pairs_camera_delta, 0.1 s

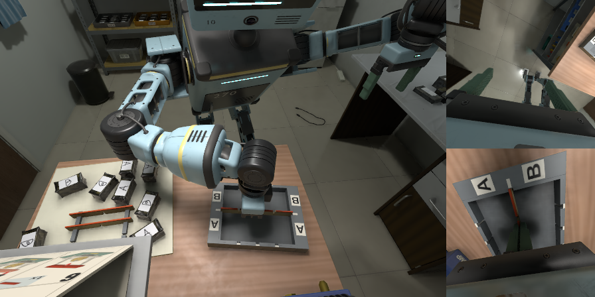R 67 163 587, 0 65 76, 6 -76 65, 2. L 433 -158 593, 0 65 76, -96 22 -19, 110. Base. Camera 595, 0 -65 -76

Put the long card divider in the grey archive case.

R: position x=+0 y=+7 z=+8 grip=-2 | base forward=+0 left=+0 turn_left=+0.0
